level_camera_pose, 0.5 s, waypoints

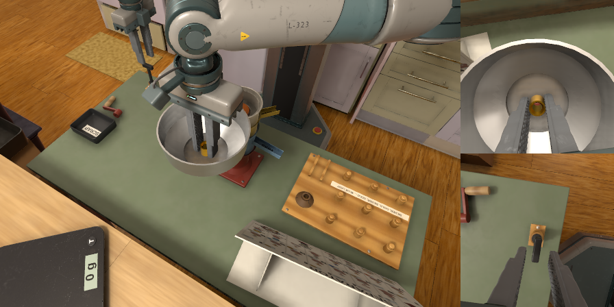R -266 584 800, 0 100 0, 50 0 87, 32. L -42 459 342, 0 100 -1, -87 0 49, 21. Base. Camera 716, 1 82 58, 100 -2 0
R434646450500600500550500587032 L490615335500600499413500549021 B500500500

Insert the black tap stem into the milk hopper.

L503605362500600500413500549010
